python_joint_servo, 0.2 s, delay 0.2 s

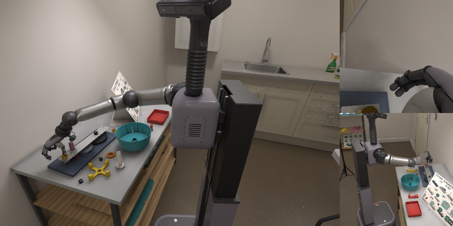R joints 74 23 96 57 -108 -46 10, 667 -54 72, 0 0 -100, 90 44 0, 45, tips 10 9 104, 19 66 105, 5 67 105, -8 34 55. Torso joints 792. Base. Camera 136 623 688, 0 -88 -47, -100 -1 3
arm.servo_j([1.298, 0.404, 1.678, 0.990, -1.892, -0.798, 0.182])
arm.gripper.move(0.045)
arm.move_thumb(0.010, 0.009, 0.104)
arm.move_index(0.019, 0.066, 0.105)
arm.move_middle(0.005, 0.067, 0.105)
arm.move_ring(-0.008, 0.034, 0.055)
torso.move(0.792)
base.move(0.000, 0.000, 0.000)

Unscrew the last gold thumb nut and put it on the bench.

arm.servo_j([1.298, 0.447, 1.647, 1.175, -2.066, -0.838, 0.471])
arm.gripper.move(0.040)
arm.move_thumb(0.015, 0.014, 0.104)
arm.move_index(0.019, 0.067, 0.105)
torso.move(0.791)
base.move(0.000, 0.000, 0.001)
